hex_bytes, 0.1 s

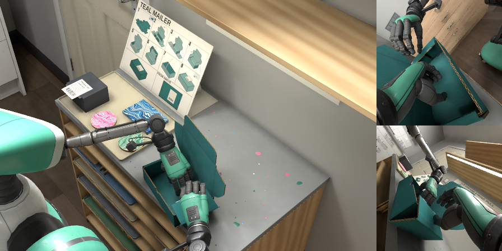R 24 1174 886, 18 60 78, -35 -71 62, 33, tips 14 28 122, 21 76 125, 4 76 125, -12 76 122, -28 78 109. L -36 1245 989, 9 100 4, -48 1 88, 38, tips 14 -20 124, 21 -73 125, 4 -72 125, -13 -73 121, -27 -75 109. Base. Camera 2083, 0 70 71, 100 -1 0

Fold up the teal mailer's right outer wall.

7EA8527D17E48107FC50A7FF7ED7F380080080080080080080080080080080080080080080080080080097A800800800800800800800800800800800800800800800800800800
